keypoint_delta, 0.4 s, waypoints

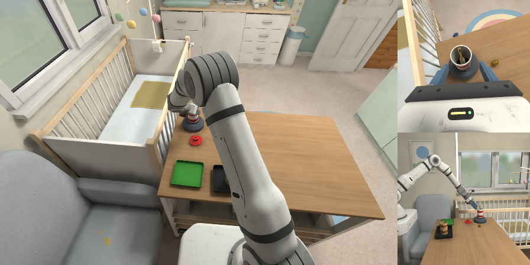R -41 643 713, 22 76 61, 94 0 -34, 75. Base. Head 4 49. Camera 787, 0 75 66, 100 0 0

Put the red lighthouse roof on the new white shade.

R514567380520492501478492519 B500500500
